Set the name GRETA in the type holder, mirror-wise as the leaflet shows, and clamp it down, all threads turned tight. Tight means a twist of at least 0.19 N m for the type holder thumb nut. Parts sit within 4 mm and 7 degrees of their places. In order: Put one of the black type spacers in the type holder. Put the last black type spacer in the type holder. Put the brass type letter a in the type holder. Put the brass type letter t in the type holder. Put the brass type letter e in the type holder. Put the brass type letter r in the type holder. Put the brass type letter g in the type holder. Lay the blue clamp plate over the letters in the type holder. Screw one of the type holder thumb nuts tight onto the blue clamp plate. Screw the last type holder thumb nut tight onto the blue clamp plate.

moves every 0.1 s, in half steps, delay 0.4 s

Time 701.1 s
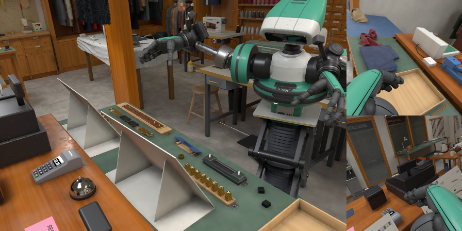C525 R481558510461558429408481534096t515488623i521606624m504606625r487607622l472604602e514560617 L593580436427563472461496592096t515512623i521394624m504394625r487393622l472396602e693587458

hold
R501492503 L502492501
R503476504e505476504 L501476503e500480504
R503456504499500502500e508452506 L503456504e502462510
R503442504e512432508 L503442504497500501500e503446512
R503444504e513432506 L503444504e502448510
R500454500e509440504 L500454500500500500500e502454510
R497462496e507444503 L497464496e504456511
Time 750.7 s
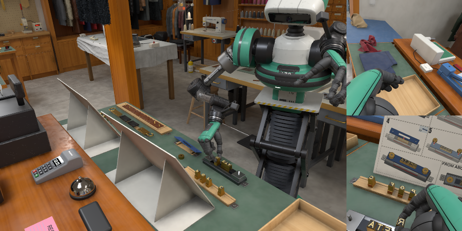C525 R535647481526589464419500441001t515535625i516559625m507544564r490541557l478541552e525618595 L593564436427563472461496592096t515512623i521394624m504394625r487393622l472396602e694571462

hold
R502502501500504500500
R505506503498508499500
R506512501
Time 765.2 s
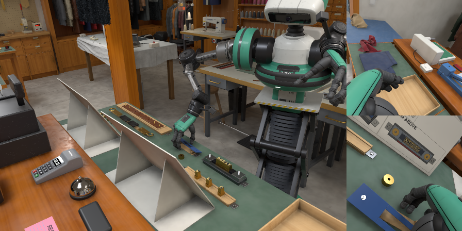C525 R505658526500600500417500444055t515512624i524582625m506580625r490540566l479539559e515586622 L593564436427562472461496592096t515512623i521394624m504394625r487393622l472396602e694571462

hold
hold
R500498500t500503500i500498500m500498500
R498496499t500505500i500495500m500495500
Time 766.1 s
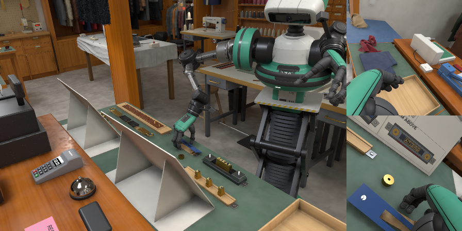C525 R505658526500600500417500444052t515513624i524581625m507580625r490540566l479539559e515586622 L593564436427562472461496592096t515512623i521394624m504394625r487393622l472396602e694571462

R495494496t501508499i500497500m500497499r500500497l501500497
Rt501507500i500496500m500497500r500500497
Rt501506500m500497500r500500497l501501498
Rt500497501i500501500m500502501r500500502l500500503
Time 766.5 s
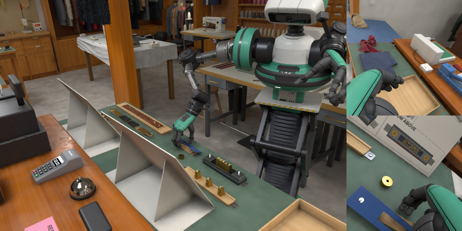C525 R505657526500600500418500443045t515516624i524576625m507576625r490540566l479539559e515586622 L593564436427562472461496592096t515512623i521394624m504394625r487393622l472396602e694571462

Rr500501504
Rt500495500
Rr500500502
Rt500499500
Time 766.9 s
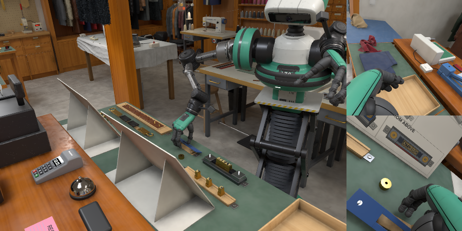C525 R504656525500600500418500443036t515522624i524572625m507572624r490540562l479539556e515586622 L593564436427562472461496592096t515512623i521394624m504394625r487393622l472396602e694571462

Rt500501500
hold
R500498500499500502500t500502500
R502498496495500506500
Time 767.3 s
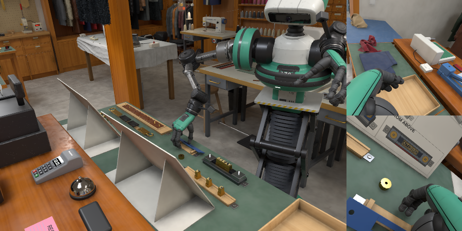C525 R504656525500600500418500443042t515517625i524574625m507575625r490541565l479539559e515586622 L593564436427563472461496592096t515512623i521394624m504394625r487393622l472396602e694571462

R503498495492500512500
R505500494491500514500
R503502495492500512500
R502506496493500510500
R502510501495500506500t503503500
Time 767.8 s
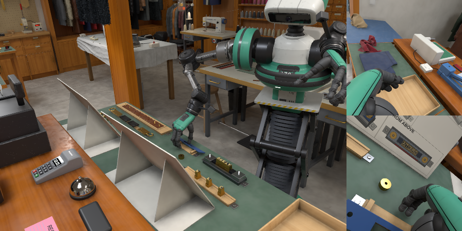C525 R504656525498600499417498444042t515518624i524575625m507575625r490540566l479539559e515586622 L593564436427563472461496592096t515512623i521394624m504394625r487393622l472396602e694571462

R504512502t504505500
R505514504t505505500
R508514506t506505500
R511514510
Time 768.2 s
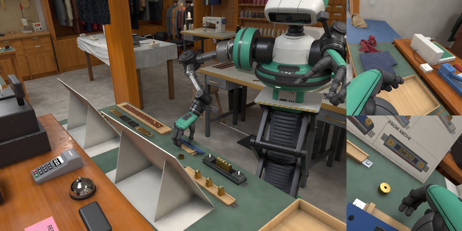C525 R504655524491599494418489444044t512516624i524575625m507575625r490540566l479539559e516587623 L593564437427562472461496592096t515512623i521394624m504394625r487393622l472396602e694571462

R511512510t506502500
R513510511
R513508511t503499501
R513506511
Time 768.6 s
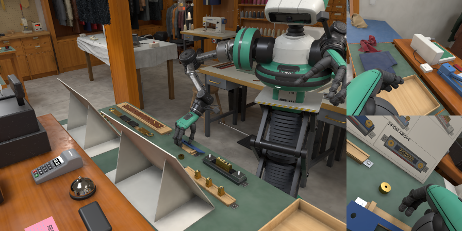C525 R505655524489599492418487444041t512519624i524575625m507575625r490540566l479539559e516586623 L594564437427562472461496592096t515512623i521394624m504394625r487393622l472396602e694571462

R511500510499500502500t499498501
R512500508
R508500506t498497500
R505500504t498498500
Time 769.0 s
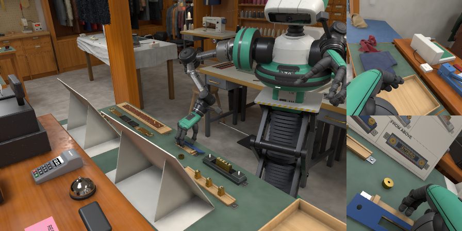C525 R508657526489599492418487444038t518521624i524575625m507575625r490540566l479539559e516584624 L593564436427563472461496592096t515512623i521394624m504394625r487393622l472396602e694571462

Rt497498500
Rt497498500
R500500500
hold
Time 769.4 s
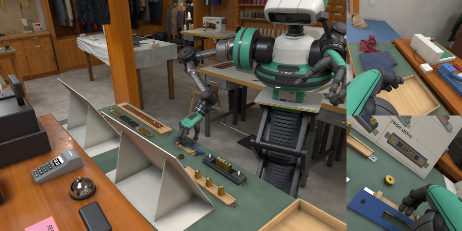C525 R510657528489599492418486444039t518521625i524575625m507575625r490540566l479539559e515583624 L593564436427562472461496592096t515512623i521394624m504394625r487393622l472396602e694571462

hold
R498496499504498495500t499499499
R498490499507494490500
R498488499508492488500t500499500
R502490501508492488500t501500500
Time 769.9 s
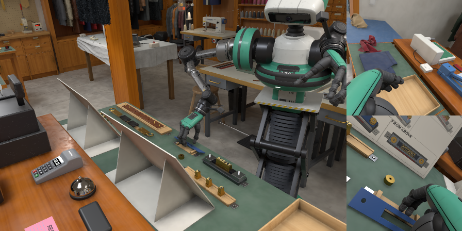C525 R510657528489599492418486444041t515519625i524575625m507575625r490540566l479539559e515582624 L593564436427562472461496592096t515512623i521394624m504394625r487393622l472396602e694571462

R505498503507496490500
R507502503506498492500t501501500
R508506506
R510506507
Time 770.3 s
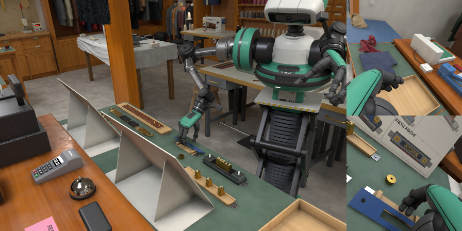C525 R510655528495600496420494440042t514518624i524575625m507575625r490540566l479539559e514578623 L593564436427563472461496592096t515512623i521394624m504394625r487393622l472396602e694571462

R513508511
R515506511
R515504511
R514504509
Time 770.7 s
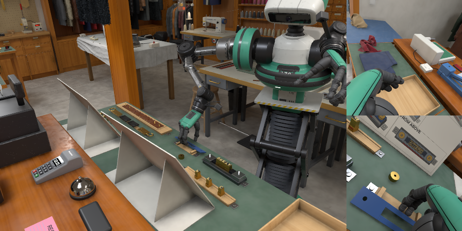C525 R511656529500600500421500439041t515519624i524575625m507575625r490540566l479539559e513576623 L593564436427563472461496592096t515512623i521394624m504394625r487393622l472396602e694571462

R512504508
R510504507
R505504504501500498500
hold
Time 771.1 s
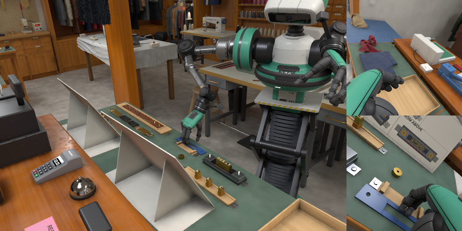C525 R515657532500600500421500439041t515519624i524575625m507575625r490540566l479539559e513574622 L593564436427562472461496592096t515512623i521394624m504394625r487393622l472396602e694571462

R495496497
R492492494
R495484493
R501478494
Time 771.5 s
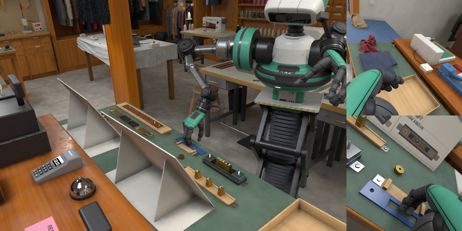C525 R516658533500600500421500439041t515519624i524575625m507575625r490540566l479539559e513573622 L593564436427562472461496592096t515512623i521394624m504394625r487393622l472396602e694571462

R508474497
R514476498
hold
R504494500
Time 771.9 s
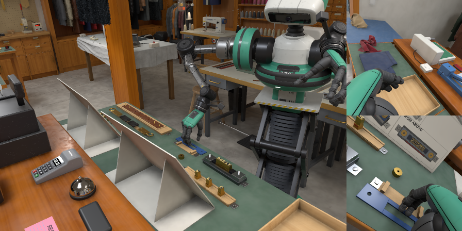C525 R515656532500600500421500439041t515519624i523574625m507575625r490540566l479539559e513572622 L593564436427563472461496592096t515512623i521394624m504394625r487393622l472396602e694571462

hold
hold
hold
Rt500499501i500502501m500499500
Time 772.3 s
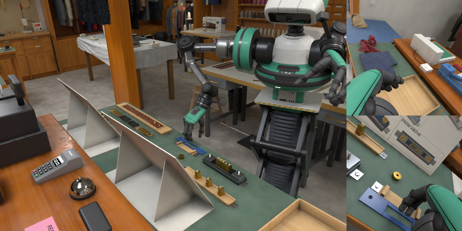C525 R517652531500600500421500439041t515519624i523574625m507575625r490540566l479539559e512569621 L593564436427562472461496592096t515512623i521394624m504394625r487393622l472396602e694571462

Rt500493502i499509502m499491497
Rt500482501i496520501m498478480
Rt500478499i495522499m499471461
Rt500478498i494518498m501480456
Ri495509498m501493472
Rt500492498i497506498
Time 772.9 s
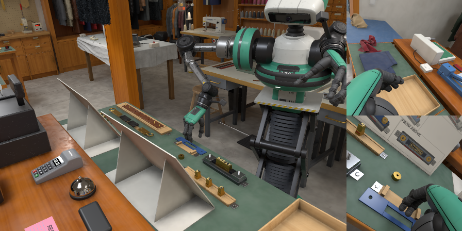C525 R517652531500600500421500439044t515517625i523578626m506572625r490540566l479539559e512569621 L593564436427563472461496592096t515512623i521394624m504394625r487393622l472396602e694571462

Rm500500497
hold
hold
R500502500t500508502i499492502
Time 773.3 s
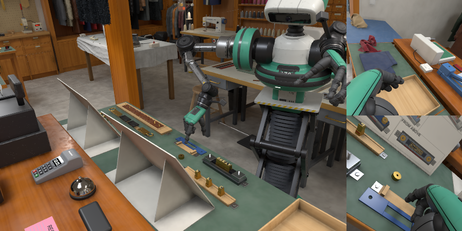C525 R517652531500600500421500439067t515491624i517602625m506544578r490540566l479539559e512569621 L593564436427563472461496592096t515512623i521394624m504394625r487393622l472396602e694571462

R499504502t500514502i499486502
R498506504t500515499i500484497
R498506504t500512495i500489494
R500506504t500510488i500491486
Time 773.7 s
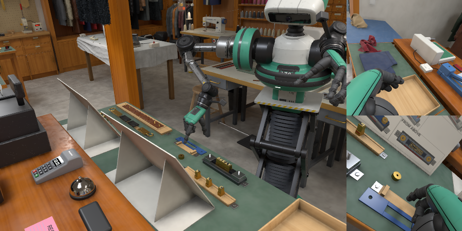C525 R517652531500600500421500439071t515488623i515605624m506544575r490540566l479539559e512569621 L593564436427563472461496592096t515512623i521394624m504394625r487393622l472396602e694571462

R500506504t501511484i501491485
R500504504t500505491i500496493
R498504504t500503495i500498497
R499504502t500503499i500498501m500500499r500500499
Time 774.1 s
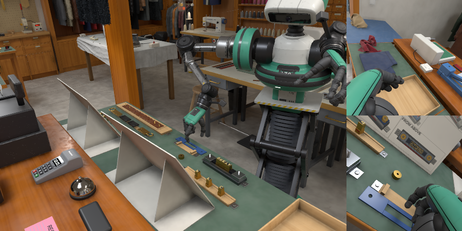C525 R517653532500600500421500439045t515505623i515587622m506544575r490540566l479539559e512569621 L593564436427563472461496592096t515512623i521394624m504394625r487393622l472396602e694571462

R499506502t500501498i500499498r499500500
R498506504t500501500i500499500
R498506504t500503499i500497499m500500498r500500499l500500499
Rt501500500i500501500m501500500r501500500l500500501
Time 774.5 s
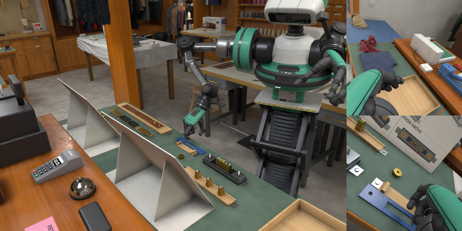C525 R517654532500600500421500439032t515514609i515579610m506544575r490540566l479539559e512568621 L593564436427562472461496592096t515512623i521394624m504394625r487393622l472396602e694571462

Rt500502499i500499499m500500499r500500499l500500499
Rt500504499i500497499m500500497r500500497l500500497
Rt500505499i501495498l501500497
Rt500498499i500502499m500500502r500500502l500500501
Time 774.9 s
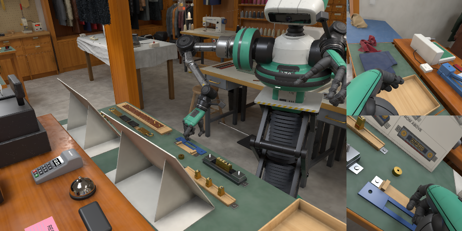C525 R516655533500600500421500439029t515516608i516577609m506544574r490540566l479539559e512568621 L593564436427563472461496592096t515512623i521394624m504394625r487393622l472396602e694571462

R500502500t500496500r500500502l500500502
R502506501r500500502
R502510501500502500500i500501500r500500501l500500501
R499510502
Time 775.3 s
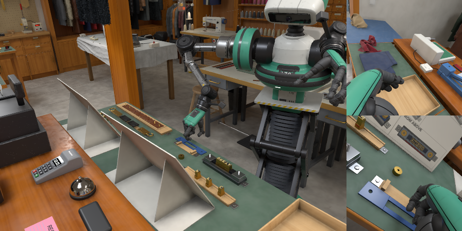C525 R516655533500600500421500439023t516521607i517573607m506544571r490540563l479539557e512568621 L593564436427563472461496592096t515512623i521394624m504394625r487393622l472396602e694571462

R500510500
R500510500
R502512501
R501512503499500502500
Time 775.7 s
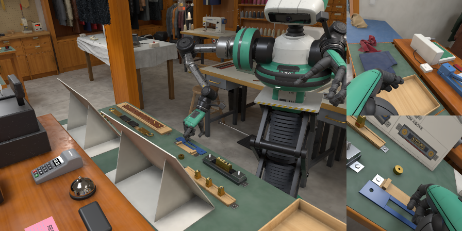C525 R517657533500600500420500440029t516517607i516578607m506544574r490540566l478539559e512570622 L593564436427563472461496592096t515512623i521394624m504394625r487393622l472396602e694571462

R499510502
R500510500
R500510500
R500510500
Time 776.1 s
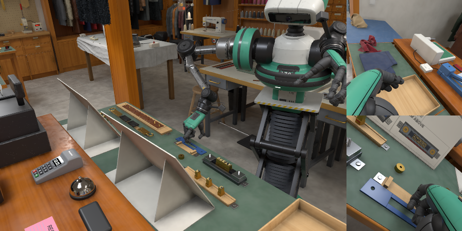C525 R516659533500600500420500440029t516517607i516578607m506544574r490540566l478539559e513574622 L593564436427563472461496592096t515512623i521394624m504394625r487393622l472396602e694571462

R500510500
R500510500
R500510500
R500498500
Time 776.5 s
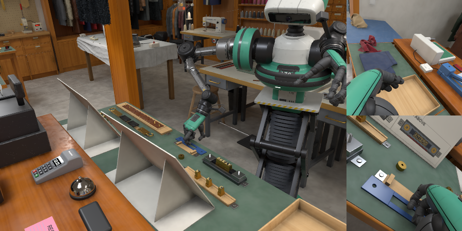C525 R516661533500600499420499440029t516517607i516578607m506544574r490540566l478539559e514577623 L593564436427563472461496592096t515512623i521394624m504394625r487393622l472396602e694571462

hold
R500498500i500501501
hold
hold
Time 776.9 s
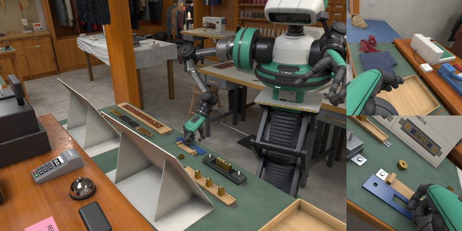C525 R516662533499600499420498440029t516517607i516577606m506544574r490540566l478539559e515579624 L593564437427562472461496592096t515512623i521394624m504394625r487393622l472396602e694571462

hold
R505500504
R512500508
R516500512
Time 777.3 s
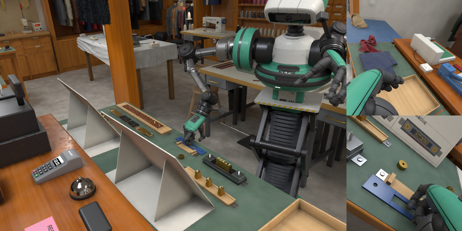C525 R516662533499600499420499440029t516517607i516577607m506544574r490540566l478539559e514579624 L593564436427563472461496592096t515512623i521394624m504394625r487393622l472396602e694571462

R520498514
R519500516i500499500
R518498513i500498500
R508492506
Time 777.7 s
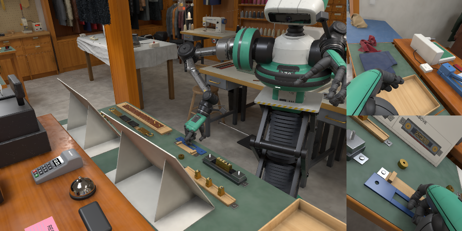C525 R518662534500600499420499440030t516517607i516578608m506544574r490540566l478539559e514578623 L593564436427563472461496592096t515512623i521394624m504394625r487393622l472396602e694571462

R499484497
R485484484
R480490473
R476498466
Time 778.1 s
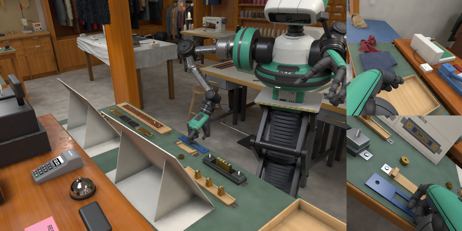C525 R521662537500600499420499440030t516517607i516578608m506544574r490540566l478539559e513574623 L593564436427562472461496592096t515512623i521394624m504394625r487393622l472396602e694571462

R477500469
R485500480
hold
hold
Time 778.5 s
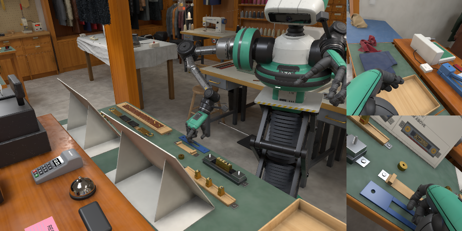C525 R519660534500600499420499440029t516517607i516577608m506544574r490540566l478539559e513575623 L593564436427562472461496592096t515512623i521394624m504394625r487393622l472396602e694571462

hold
R501502503
R501506503
R499510502503502499500
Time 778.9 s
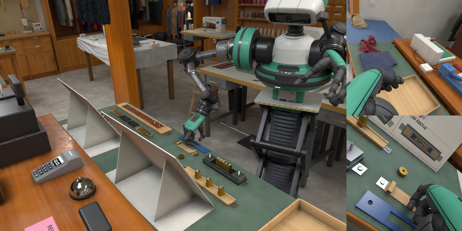C525 R516660530500600499420500440029t516517607i516577608m506544574r490540566l478539559e515584624 L593564436427563472461496592096t515512623i521394624m504394625r487393622l472396602e694571462

R500512500
R500510500
R500510500
R500510500
R500500500i500501500
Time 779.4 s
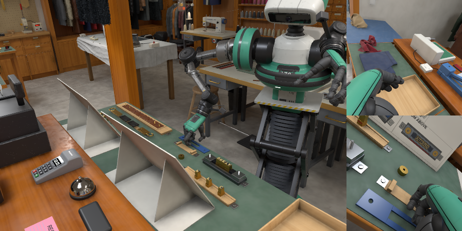C525 R516661530500600500420500440029t516517607i516577608m506544574r490540566l478539559e516585624 L593564436427562472461496592096t515512623i521394624m504394625r487393622l472396602e694571462

hold
hold
hold
hold
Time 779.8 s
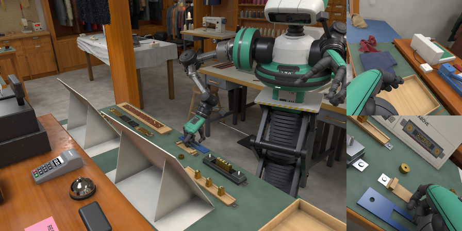C525 R516662530500600500420500440029t515516607i516577608m506544574r490540566l478539559e517588624 L593564437427562472461496592096t515512623i521394624m504394625r487393622l472396602e694571462

hold
Rt501501500i500499500
R500502500t501505499i500495500
Rt501506499
Ri501495500
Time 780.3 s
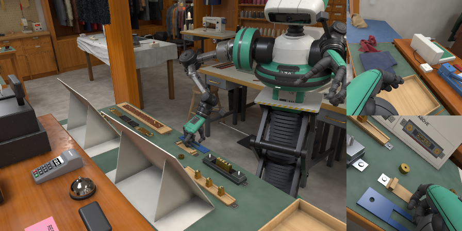C525 R516662530500600501420500440029t516517607i516578608m506544574r490540566l478539559e517587624 L593564436427562472461496592096t515512623i521394624m504394625r487393622l472396602e694571462

Ri500495500
Ri500495500
Rt500501500i500495500
Rt500503500i500500501
Ri500501500
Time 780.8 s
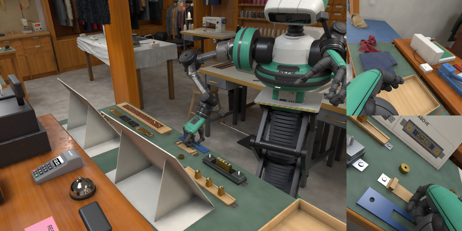C525 R516662530500600500420500440021t517522606i517572607m506544574r490540566l478539559e517588624 L593564436427562472461496592096t515512623i521394624m504394625r487393622l472396602e694571462

Rt500501500i500498500
Rt501502500i501495499m500500498r500501498l501500499
Rm500500497l501501498
Rt500503499i501495499m500500497r500500497
